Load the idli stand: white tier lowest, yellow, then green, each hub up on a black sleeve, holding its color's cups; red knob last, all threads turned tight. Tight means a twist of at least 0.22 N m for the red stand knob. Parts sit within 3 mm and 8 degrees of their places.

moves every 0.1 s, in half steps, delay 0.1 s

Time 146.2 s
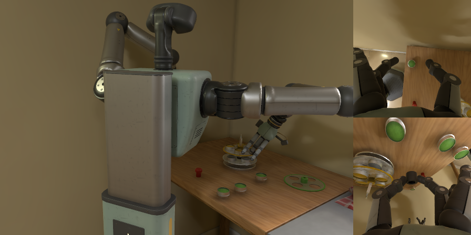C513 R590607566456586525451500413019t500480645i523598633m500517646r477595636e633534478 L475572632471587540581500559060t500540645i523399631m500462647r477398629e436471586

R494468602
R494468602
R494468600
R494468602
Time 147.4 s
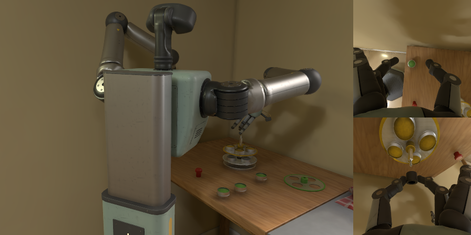C513 R589596614456586525451500413019t500480645i523598633m500517646r477595636e623526520 L475572632471587540581500559060t500540645i523399631m500462647r477398629e435471585

hold
R498508500500498500500
R500518498
R500526498498500500500
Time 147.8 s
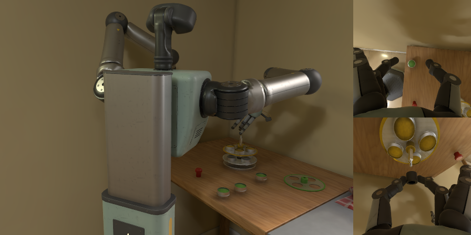C513 R589597614456586525452500413019t500480645i523598633m500517646r477595636e623527520 L475572632471587540581500559060t500540645i523399631m500462647r477398629e435471585

R500528498
R498526500e499508506
R498524498e499506504
R498522498
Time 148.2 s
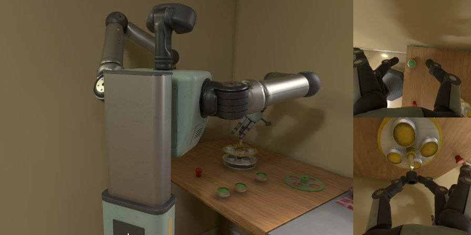C513 R589603614456587524452500413019t500480645i523598633m500517646r477595636e623529521 L475572632471587540581500559060t500540645i523399631m500462647r477398629e435471585

R498524498
R498530500
R498538500
R498540498
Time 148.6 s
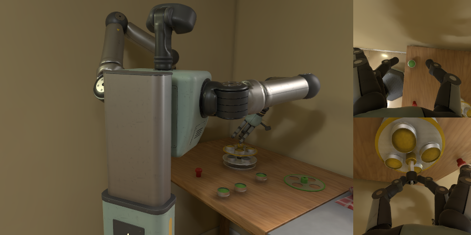C513 R589610614456587524452500412019t500480645i523598633m500517646r477595636e623533522 L475572632471587540581500559060t500540645i523399631m500462647r477398629e435471585

R498536498
R498524498
R498512498
hold
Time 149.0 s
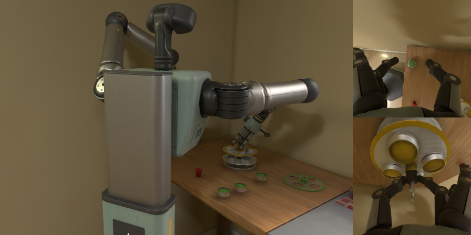C513 R589617613456587524452499412019t500480645i523598633m500517646r477595636e622535522 L475572632471587540581500559060t500540645i523399631m500462647r477398629e435471585

hold
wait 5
R500500498t500505499i500499501m500493498r500501499
R499500496502500500500t500501500i500499500m500499500r500501500
Rt500499500i500500499m500501500
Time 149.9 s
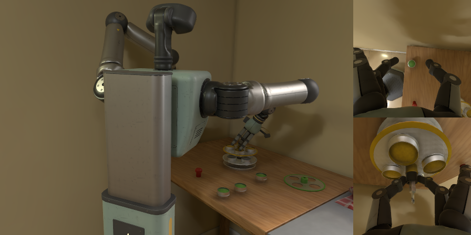C513 R589617613456586524452500413020t500479645i523597634m500517646r477594637e623536522 L475572632471587540581500559060t500540645i523399631m500462647r477398629e435471585

R498500498i500501499r500501499
Rt500499500m500501500r500500501
R500496498t500499500r500498502
R505488495t500495500m500505500r500500501
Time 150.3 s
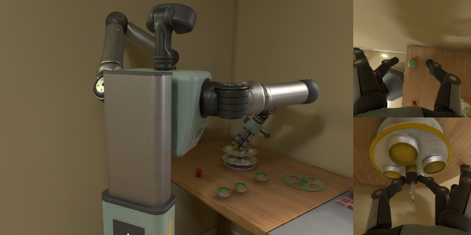C513 R589617613456586524452500413023t500478645i523598632m500519647r477594636e623536522 L475572632471587540581500559060t500540645i523399631m500462647r477398629e435471585

R511480491t500491500i500502499m500509500r500505496
R525468483t500489500i500503498m500512500r500506495
R540462475t500488500i500503498m500512500r500507494
R551466465498496498500m500509500r500504496
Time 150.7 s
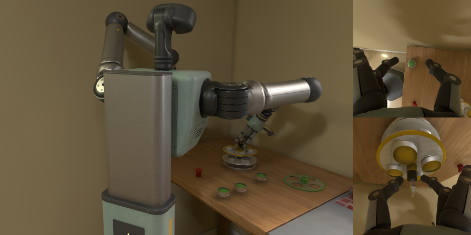C513 R593613611456586525452500413041t500470645i523601631m500528647r477597634e624534519 L475572632471587540581500559060t500540645i523399631m500462647r477398629e435471585

R558480458497488494500i500501499r500504496
R561500450494478487500m500503500
R566520443493470481500r500502498
R567530439493466477500i500502498
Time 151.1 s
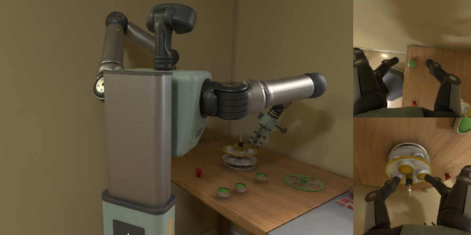C513 R609612599461591515465500406054t500463645i523601631m500535647r477597634e625528515 L475572632471587540581500559060t500540645i523399631m500462647r477398629e435471585

R567532437493466477500e495476503
R568530435495466475500e498482498
R568530435495464475500e501486492
R568532433497464475500
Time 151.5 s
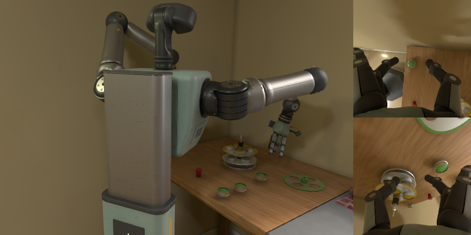C513 R624619585475597503492500400055t500463645i523601631m500536647r477596635e625524513 L475572632471587540581500559060t500540645i523399631m500462647r477398629e435471586

R568532435500464474500
R568534433502466474500
R566532434503468476500
R563532438505472480500e517520452
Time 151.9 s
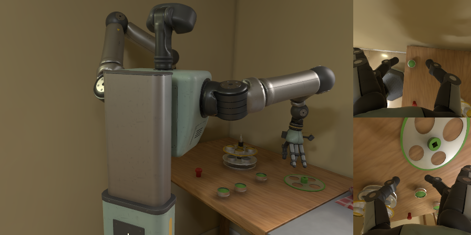C513 R640626570493600499518501402055t500463645i523601631m500536647r477596635e629524504 L475572632471587540581500559060t500540645i523399631m500462647r477398629e435471586

R556530443504480486500e517530452
R542524457501490492500e510524469
R528516472e506524483
R512506487e503516494
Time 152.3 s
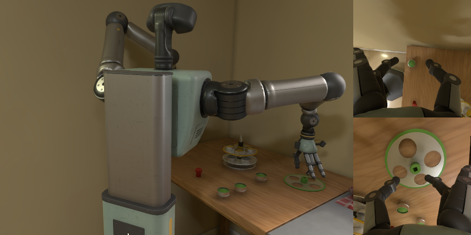C513 R650632562499600500528501404055t500463645i523601631m500536647r477596635e631528497 L475571631471587540581500559060t500540645i523399631m500462647r477398629e435471586

hold
hold
hold
hold
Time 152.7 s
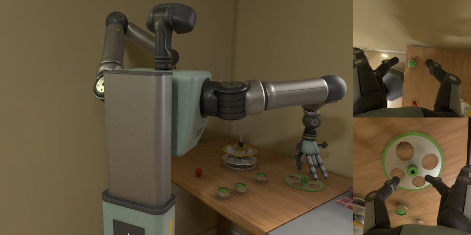C513 R651632561499600500527500404055t500463645i523601631m500536647r477596635e632530495 L475572632471587540581500559060t500540645i523399631m500462647r477398629e435471586

hold
R500506498t500504500i500502498m500496500r500507494
R502518498t500507500m500493500
R503532496t500510500m500490500
R501538496t500512500m500489500
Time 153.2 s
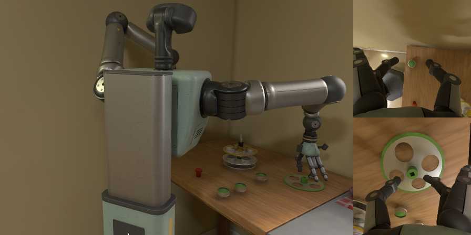C513 R652637560499600500527500404044t500468645i523600631m500530647r477600632e631532496 L475572632471587540581500559060t500540645i523399631m500462647r477398629e435471586

R498532498t500512500m500488500
R498518500t500504499i500502498m500496499r500502498
R498506500t500508498i500500499m500489497r500499500
Rt500511496i500497502m500484494r500497503
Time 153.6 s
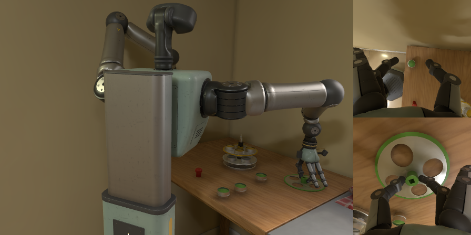C513 R652642560499600500527500404027t500476645i523600632m500521646r477600632e631534498 L475572632471587540581500559060t500540645i523399631m500462647r477398629e435471586

Rt500513495i500495504m500480492r500495504
Ri500495504m500482493r500495504
Rt500514496i500496503m500481493r500494504
Rr500495504
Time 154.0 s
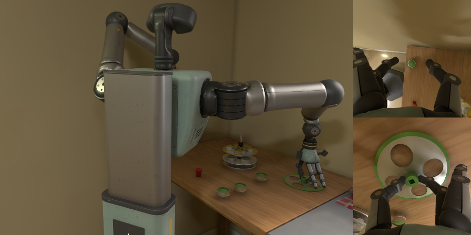C513 R652642560499600500527500404023t500478644i523592638m500519646r477593637e631535498 L475572632471587540581500559060t500540645i523399631m500462647r477398629e435471586

Ri500498501r500496503
Ri500498501r500495503
Rr500498501
R496488497t500513495i500496502
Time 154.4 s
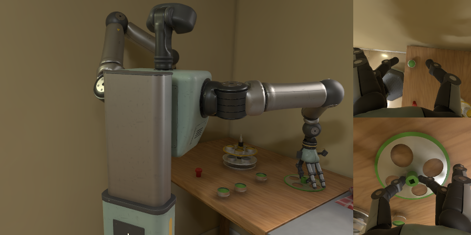C513 R652642560499600500527500404023t500479645i523589640m500520646r477587641e631535498 L475572632471587540581500559060t500540645i523399631m500462647r477398629e435471586

R496472497i500495503r500498501
R496446501500500498500i500495503r500496502
R489422507
R467418520i500497501m500480492r500496502
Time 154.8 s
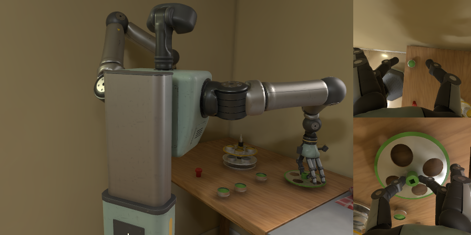C513 R652634560500600500527500404023t500479645i523584643m500520646r477585642e632532496 L475572632470587540581500559060t500540645i523399631m500462647r477398629e435471586

R445424535r500496502
R431432545e489468535
R426434550i500497501r500497501e484462546
R424436550e479456552
